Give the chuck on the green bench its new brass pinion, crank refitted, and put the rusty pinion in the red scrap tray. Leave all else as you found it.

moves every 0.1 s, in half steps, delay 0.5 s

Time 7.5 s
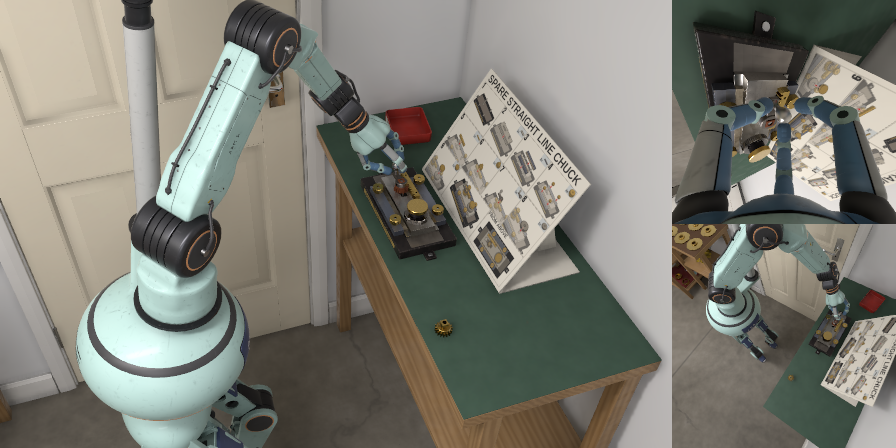C544 R534782581559581501581441502029t500477647i519511647m481511647e468668529

Rt500501499i498499499m502499499
Rt500505498i494496497m506497497
hold
Rt500504499i496498499m504498499
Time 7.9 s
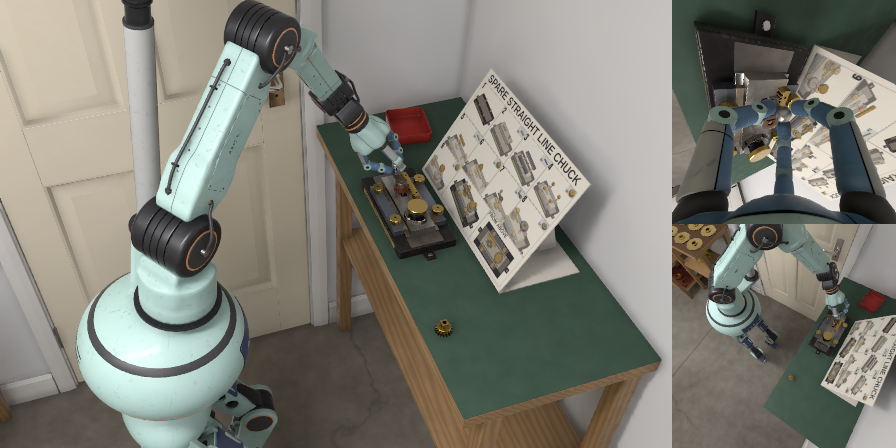C544 R534782581559581501581441502020t500481646i515509646m485509646e468668529

Rt500504498i495497498m504497498
Rt500505498i494496497m505497497
hold
hold
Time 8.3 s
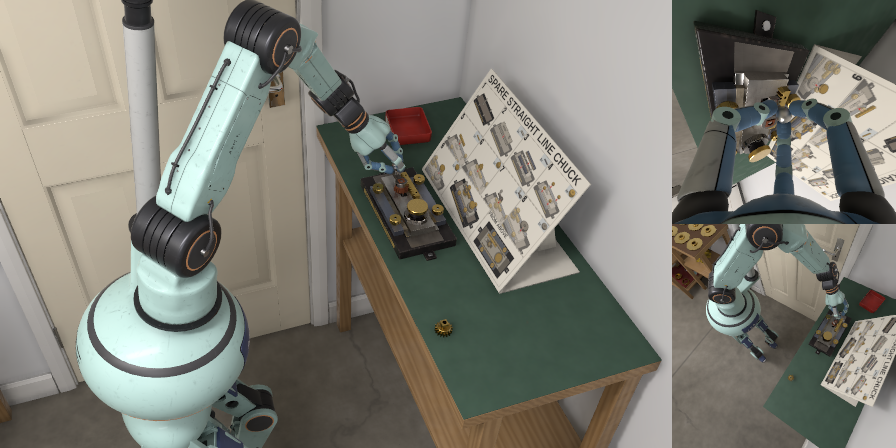C544 R534782581559581501581441502015t500483646i513508646m487507646e468668529

hold
R500486500m506496497
R501472502502498499500
R500468511502496499500
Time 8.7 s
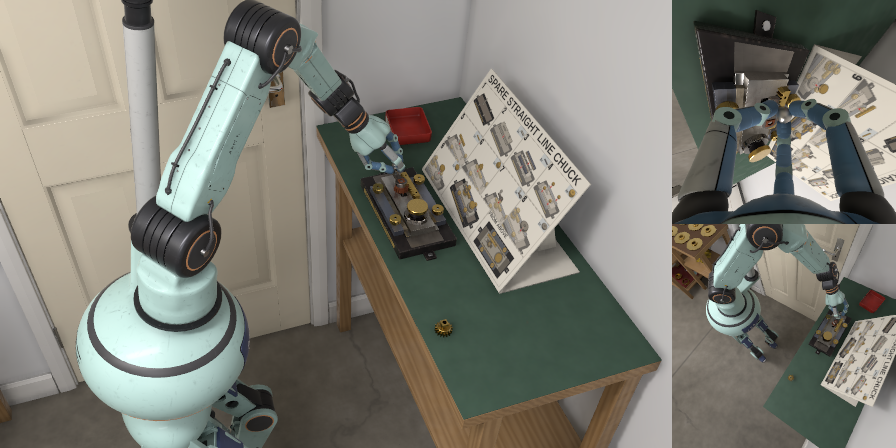C544 R534782581559581501581441502014t500484646i513508646m488507646e468668529

R498474524501492502500t500506497i494496497
R499496551499482503500i493495496m508496496
R500516572501472502500t500507497
R499528583501468504500
R498530590501466504500
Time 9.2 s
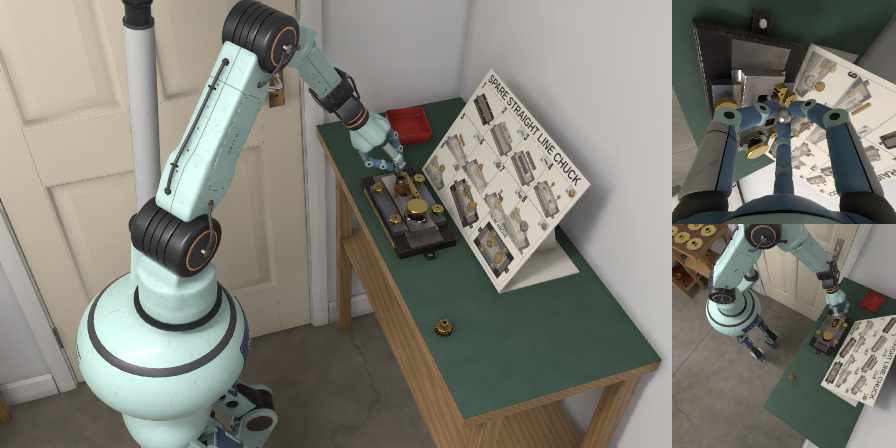C544 R535780581559581502581441502014t500484646i513508646m487507646e467667528

R497534588501466504500
R499538581503468503500
R500546559503476503500
R499552534501486502500
